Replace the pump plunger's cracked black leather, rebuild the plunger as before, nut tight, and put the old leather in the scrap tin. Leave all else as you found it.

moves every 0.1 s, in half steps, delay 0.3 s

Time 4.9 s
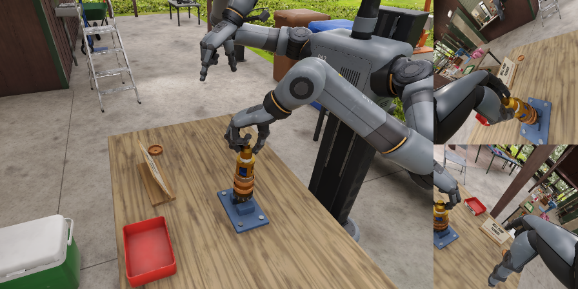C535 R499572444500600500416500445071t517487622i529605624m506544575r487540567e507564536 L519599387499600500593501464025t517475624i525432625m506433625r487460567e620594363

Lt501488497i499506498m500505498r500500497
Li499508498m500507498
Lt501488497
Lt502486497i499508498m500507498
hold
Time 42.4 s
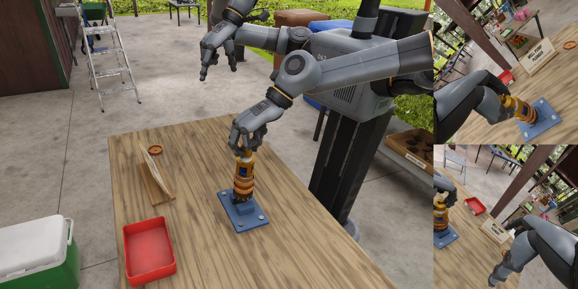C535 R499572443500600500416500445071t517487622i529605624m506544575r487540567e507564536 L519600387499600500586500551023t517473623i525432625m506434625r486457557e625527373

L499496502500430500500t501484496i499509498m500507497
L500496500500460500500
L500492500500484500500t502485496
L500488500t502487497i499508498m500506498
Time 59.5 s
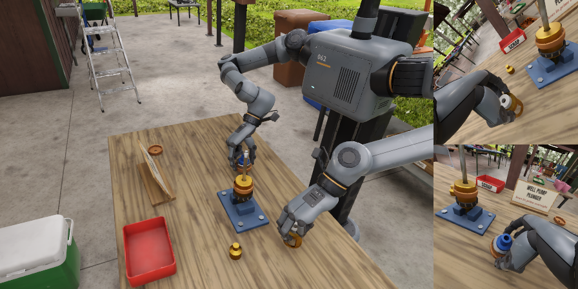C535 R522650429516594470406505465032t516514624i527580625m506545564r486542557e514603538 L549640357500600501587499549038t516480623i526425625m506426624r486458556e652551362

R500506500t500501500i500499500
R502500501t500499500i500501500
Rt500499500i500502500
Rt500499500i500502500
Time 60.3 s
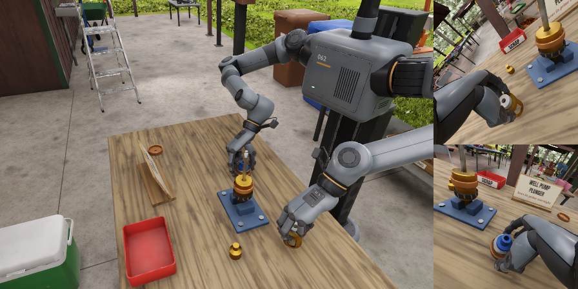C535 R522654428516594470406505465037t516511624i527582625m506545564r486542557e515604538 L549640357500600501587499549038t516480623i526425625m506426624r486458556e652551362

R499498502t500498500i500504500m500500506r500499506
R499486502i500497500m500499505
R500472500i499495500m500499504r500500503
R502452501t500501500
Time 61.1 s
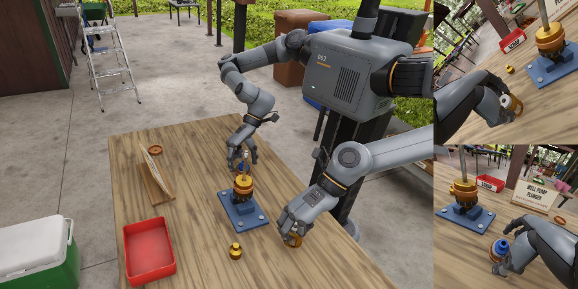C535 R521644428516594470406504466047t517503624i527590625m506544574r487540567e513600538 L549640357500600501587499549038t516480623i526425625m506426624r486458556e652551362

R471458422500506500500
R467464413499506502500e496498414
R468472417499506502500
R477480440
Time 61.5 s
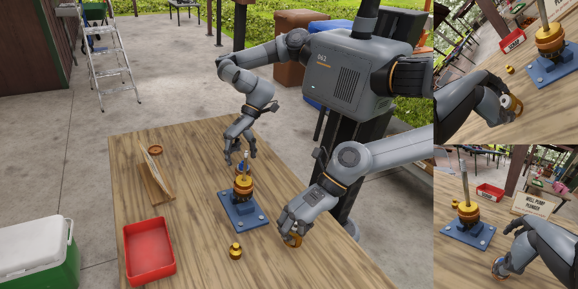C535 R517634417516594470405505468047t517503624i527589625m506544574r487540567e510597526 L549640357500600501587499549038t516480623i526425625m506426624r486458556e652551362

R485486463
R492494483498502499500
hold
hold
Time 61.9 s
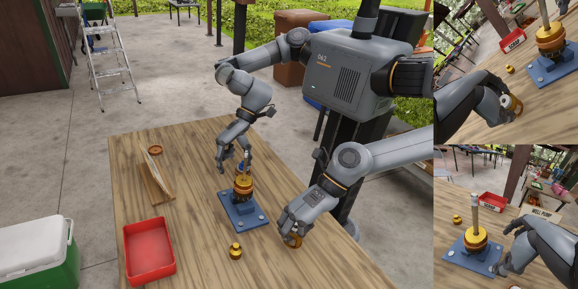C535 R512629403514594470405505471047t517503624i527589625m506544574r487540567e510596512 L549640357500600501587499549038t516480623i526425625m506426624r486458556e652551362

hold
hold
R505502491
R511506480
R518510465
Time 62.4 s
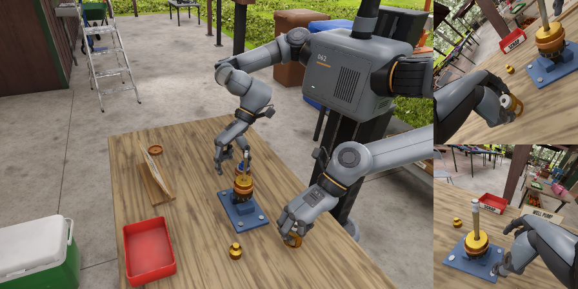C535 R511629402514594469404505471047t517503624i527589625m506544574r487540567e510596512 L549640357500600501587499549038t516480623i526425625m506426624r486458556e652551362

R522512456t500502500i500496500
R522510458t500505500i499494500
R518506463499500502500i499494500
R514502473t500504500i499494500
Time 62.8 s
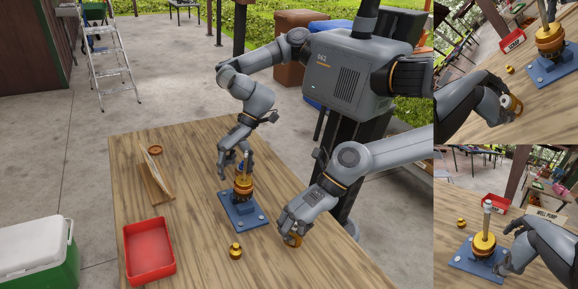C535 R514631396514594469404505471046t517504624i527588625m506544574r487540567e512597505 L549640357500600501587499549038t516480623i526425625m506426624r486458556e652551362

R511500480t500503500i500495500
R505500489500500500500t500503500i500495500
R503500497t500503500i500500501
Rt500503500i500501500
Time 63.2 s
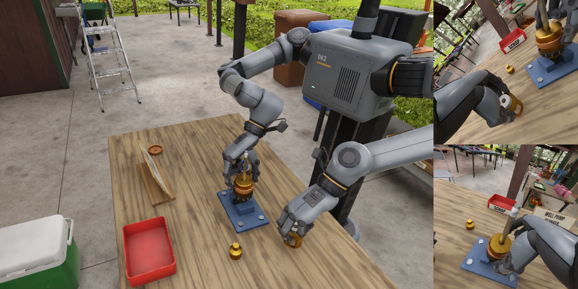C535 R517632390514594469404505471038t517508624i527582625m506544574r487540567e513596499 L549640357500600501587499549038t516480623i526425625m506426624r486458556e652551362

Rt500503500i500495500
Rt501514499i499483497m500500498r500500498
Rt502524496i498473494m500500497r500500497
Rt502528495i498471493
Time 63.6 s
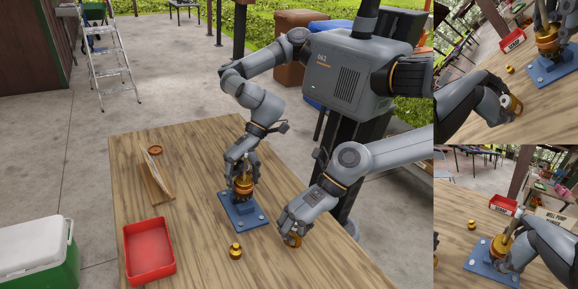C535 R518632389514594469404505471034t517511624i527581625m506544574r487540567e514596498 L549640357500600501587499549038t516480623i526425625m506426624r486458556e652551362

Rt502529494i497470492m500500497r500500497
Rt503529494m500500497r500500497
Rm500500497
Rm500500497r500500497
hold
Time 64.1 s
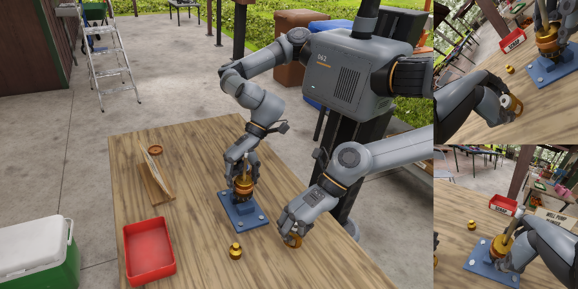C535 R518632388514594469404505471032t516513623i526579625m506544571r487540564e514596497 L549640357500600501587499549038t516480623i526425625m506426624r486458556e652551362

Rm500500497r500500497
hold
R499496502m500500497r500501498e502506501
R499488502
R502472501
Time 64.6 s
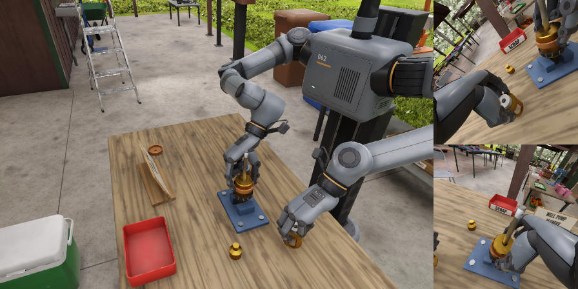C535 R518632388514594469404505471031t515513623i526579625m506544566r487540559e514596497 L549640357500600501587499549038t516480623i526425625m506426624r486458556e652551362

R502446501t505529494m500501499r500501499
R502422501
R501408502
R501406502e495466488
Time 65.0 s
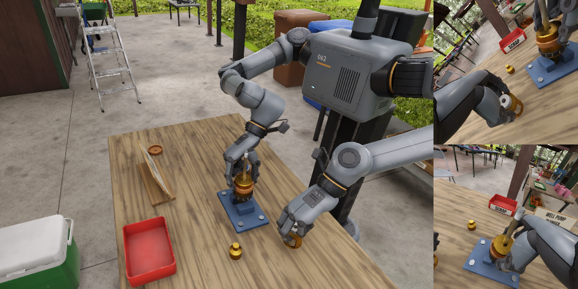C535 R518630388514594470404505472031t514513623i526579625m506544564r487541558e514595497 L549640357500600501587499549038t516480623i526425625m506426624r486458556e652551362

R501408502t507529494r500501500
R501412502
R501416502
R509422506500498500500
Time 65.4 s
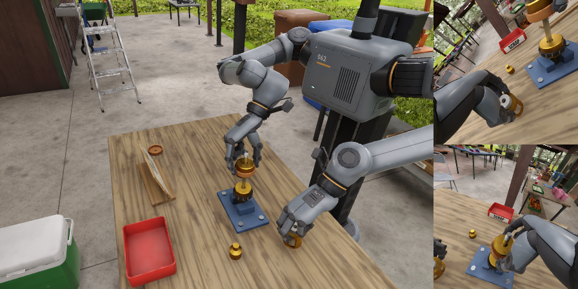C535 R518612388514594469404505471032t514513623i526578625m506545563r487542557e513587494 L549640357500600501587499549038t516480623i526425625m506426624r486458556e652551362

R530436518500494500500
R552460530500492500500e497492505
R569490537500488500500e497514510
R576518541500486500500t507529494
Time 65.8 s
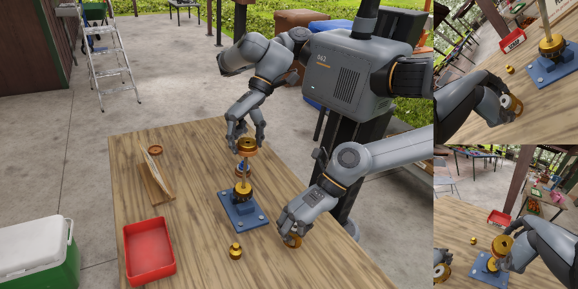C535 R519596389514594469405505471032t515513624i526578625m506545563r486543557e512579492 L549640357500600501587499549038t516480623i526425625m506426624r486458556e652551362

R572552540500482500500
R559580534501482498500
R545596526501482498500
R536602520500482500500e506560533
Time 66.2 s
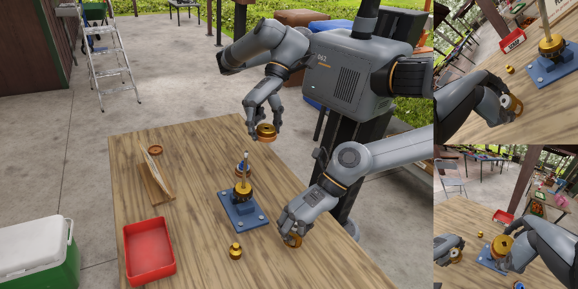C535 R534596396517594470408504462032t516513624i526578625m506545563r486543557e511584496 L549640357500600501587499549038t516480623i526425625m506426624r486458556e652551362

R531602517500484500500
R529602516500486500500
R523598514500486500500
R522592512500488500500
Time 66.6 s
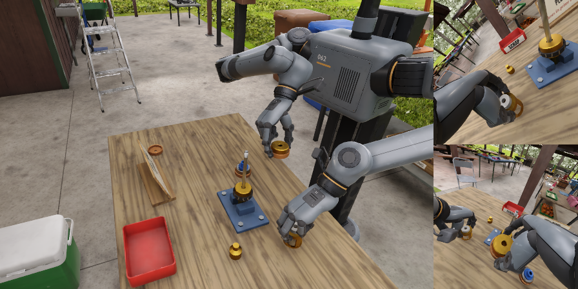C535 R542614401520594473413504451032t517513624i526578625m506545563r486543557e511593501 L549640357500600501587499549038t516480623i526425625m506426624r486458556e652551362

R516586510500490500500e513540522
R512580507
R507566504500496500500
R501550502
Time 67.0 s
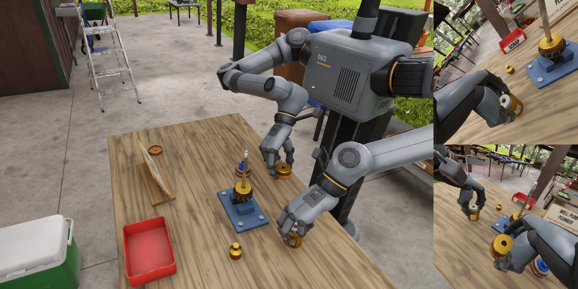C535 R548638404523594475419504442032t517513624i526578625m506545563r486543557e514604509 L549640357500600501587499549038t516480623i526425625m506426624r486458556e652551362

R499534502
R499522502t503523496i498477495
R502510501t501508499i499492499
R502500501t500499500i500501500
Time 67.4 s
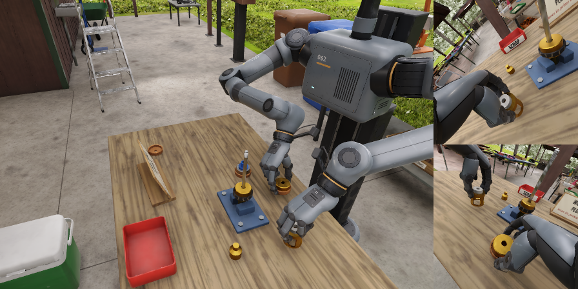C535 R550652405523594476421504439032t517513624i526578625m506545563r486543557e516609511 L549640357500600501587499549038t516480623i526425625m506426624r486458556e652551362

Rt500499500i500501500
Rt500499500i500502500
Rt500499500i500502500
Rt501495500i501506500m500500502r500499501
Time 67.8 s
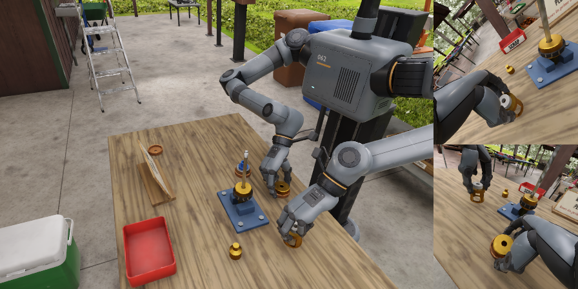C535 R550654405523594476420504440035t517511624i527579625m506545563r486543557e516609511 L549640357500600501587499549038t516480623i526425625m506426624r486458556e652551362

Rt501491500i501512500m500499506r500499505
Rt500493500i501512500m500500506r500497507
Rt500497500i501510500m500500506r500498507
R499494502t500503500i500498500m500500507r500499506
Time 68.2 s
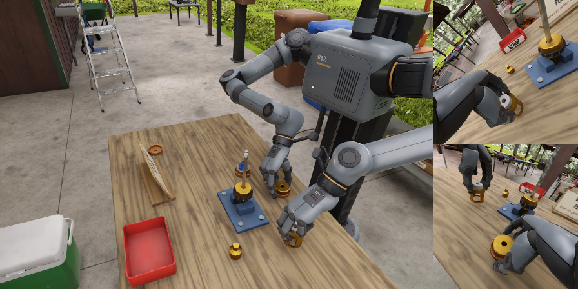C535 R550654405523594476421504439043t517506624i527585625m506544566r487542558e516609511 L549640357500600501587499549038t516480623i526425625m506426624r486458556e652551362

R499482502t500513500i499485500m500499504r500500502
R498466501t500501500i500499500m500500503r500500502
R496448501500502500500t500501500i500498500m500500501
R481440501500506500500i500501500
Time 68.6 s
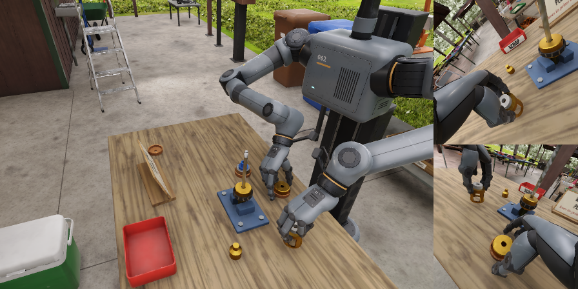C535 R550652405523594476420504440044t517506624i527588625m506544574r487540566e515608511 L549640357500600501587499549038t516480623i526425625m506426624r486458556e652551362

R457444505502510501500e490478508
R433454511502516501500
R416468513502522501500
R406476510503524503500
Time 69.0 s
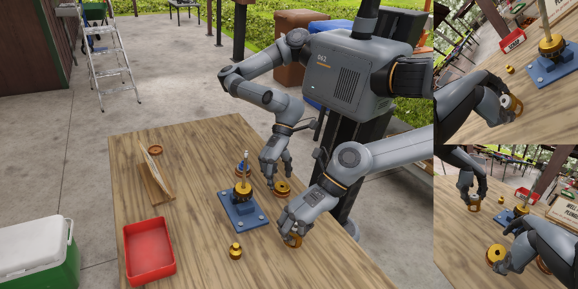C535 R545641406522594475418504443041t517507624i527586625m506544575r487540567e513603511 L549640357500600501587499549038t516480623i526425625m506426624r486458556e652551362

R404482503503524503500
R411484493503524503500
R422486481503522503500e499492481
R442488476501518502500
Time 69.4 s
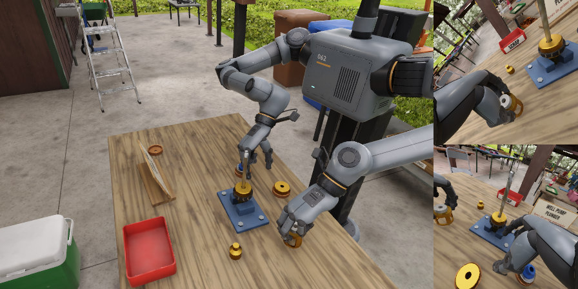C535 R525635408517595474409504458041t517507624i527585625m506544575r487540567e511599515 L549640357500600501587499549038t516480623i526425625m506426624r486458556e652551362

R464492478502512501500
R484496483500508500500
hold
R500500500499500502500
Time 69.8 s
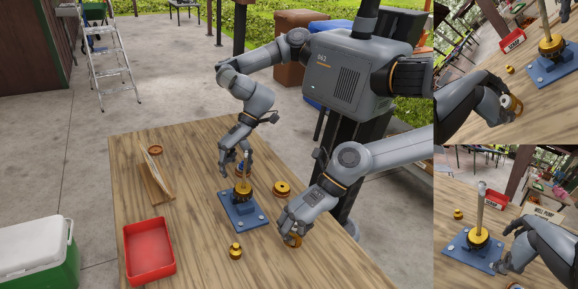C535 R512633403513596474405504470041t517507624i527585625m506544575r487540567e511597511 L549640357500600501587499549038t516480623i526425625m506426624r486458556e652551362

hold
hold
R505502491
R510506480
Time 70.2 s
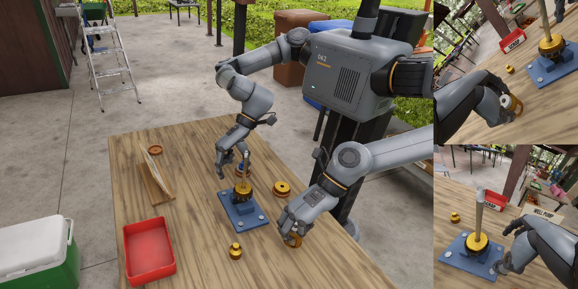C535 R511633402512596474404504471041t517507624i527585625m506544575r487540567e511597509 L549640357500600501587499549038t516480623i526425625m506426624r486458556e652551362

R516510465
R520512456
R522510458
R518506463
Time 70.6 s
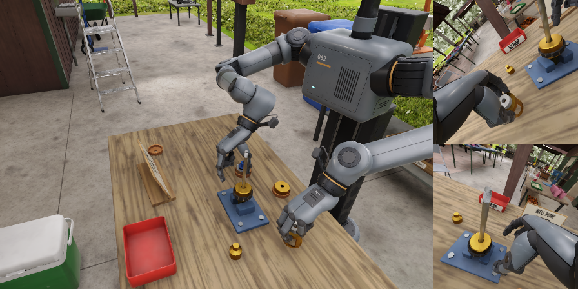C535 R513634398512596474404504471041t517507624i527585625m506544575r487540567e512597505 L549640357500600501587499549038t516480623i526425625m506426624r486458556e652551362

R514502473
R511500480
R506500491
hold
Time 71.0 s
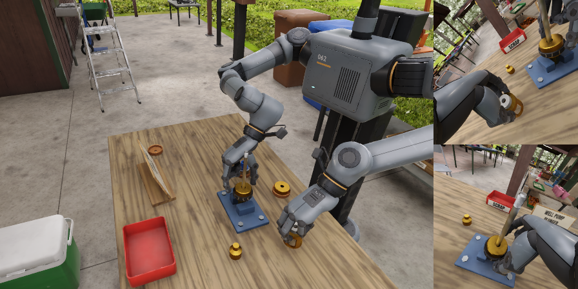C535 R517636390512596474404504471041t517507624i527585625m506544575r487540567e514597497 L549640357500600501587499549038t516480623i526425625m506426624r486458556e652551362

hold
Rt500504500i500496500
hold
Ri500496500
Rt500503500i500495500
Ri500495500 Li500511498
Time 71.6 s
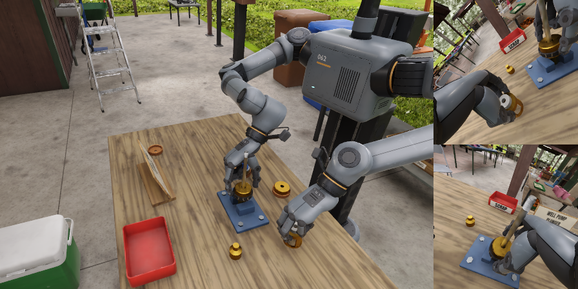C535 R518636389512596474404504471039t517509624i527583625m506544575r487540567e515597496 L549640357500600501587499549038t516480623i526425625m506426624r486458556e652551362

Rt499502500i499495500
Rt499503500i500499500
Rt500503500
Rt500504500
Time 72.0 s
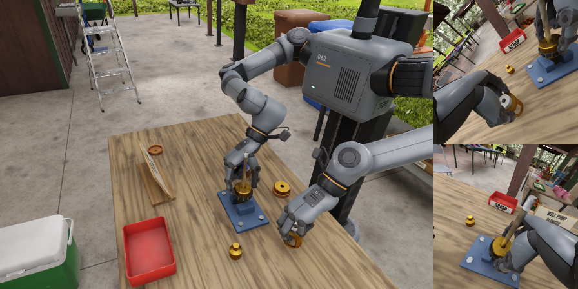C535 R517636389512596474404504471032t517512624i526578625m506544575r487540567e515597496 L549640357500600501587499549038t516480623i526425625m506426624r486458556e652551362

Rt500504500
Rt500500499i500498500
R500500500t500506499i499492499m500500499r500500499
Rt500507499i499491499m500500498r500500498
Rt500508499i499490498
Rt501510499i499490498m500500498r500501498
Rt501511499i499489498m500500498r500501498
Rt502512499i499488498
R500494500t502513499i499487498
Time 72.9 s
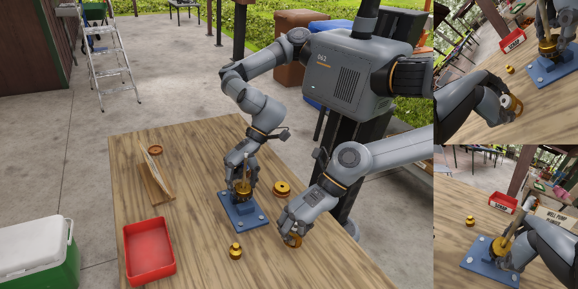C535 R517636389512596474404504471026t516517623i526575625m506544572r487541564e515597496 L549640357500600501587499549038t516480623i526425625m506426624r486458556e652551362

R500484500t502514498i499486497m500500499r500500499
R500474500t502516498i499484497
R500468500t503517497i499483496m500500499e499494498
R499472502t503518497i499482496r500500499
Rt503520496i498482496m500500499
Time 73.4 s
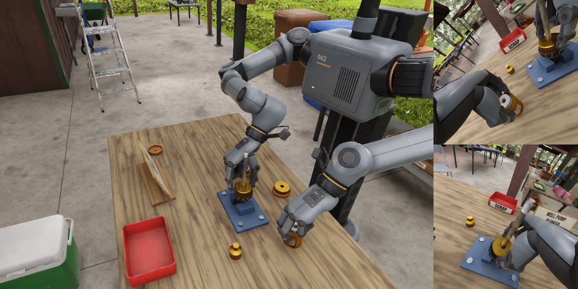C535 R517634389512596474404504471026t516517624i526575625m506544571r487541563e514595495 L549640357500600501587499549038t516480623i526425625m506426624r486458556e652551362

Ri498481495
Rt503522496i498480495
Rt504522495i498479494m500500499
R499488502t504524495i498478494r500500499
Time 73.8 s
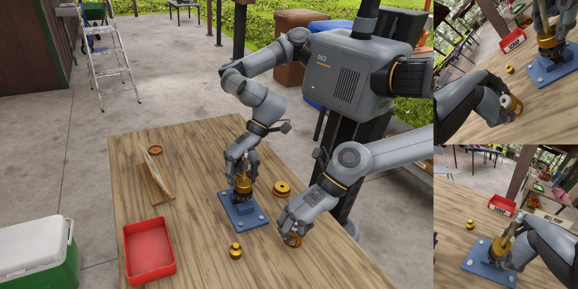C535 R517630389512596474404504471025t515517624i526574625m506544570r487541562e514595495 L549640357500600501587499549038t516480623i526425625m506426624r486458556e652551362

R499474502t505524495i498477494
R500454500t505525494i498476493
R500434500t505527494i498475493m500500499
R499422502
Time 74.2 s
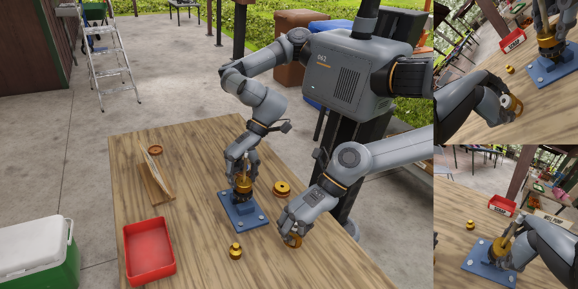C535 R517628389512596474404504471025t515518624i526574625m506544569r487541561e514594495 L549640357500600501587499549038t516480623i526425625m506426624r486458556e652551362

R499420502t506529493i498473492
R499418502t506530492i498473491r500500499e499470487
R499418502t506531492i498472491
R499422502t506532491i498471490m500500499
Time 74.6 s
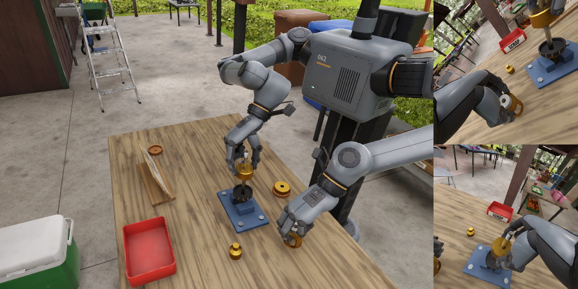C535 R517614388512596473404504471025t515518624i526574625m506544568r487541561e513587493 L549640357500600501587499549038t516480623i526425625m506426624r486458556e652551362

R499424504
R486434513t506534490i497469489r500501499
R466450532500502500500
R445474552t507535489i497467488
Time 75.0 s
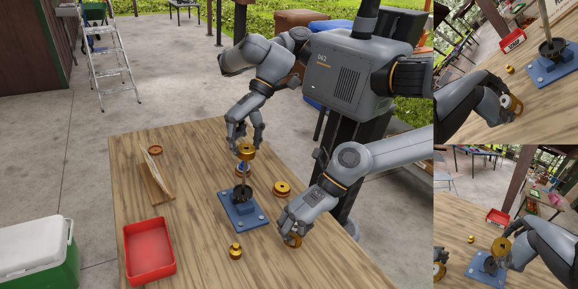C535 R517597389512596474404504471025t515518624i526574625m506544567r487541560e513579491 L549640357500600501587499549038t516480623i526425625m506426624r486458556e652551362

R429494566t507536488i497466487e479518565
R423514572500502500500e480528575
R422528574t508538487i497464486m500501499
R425536571500502500500
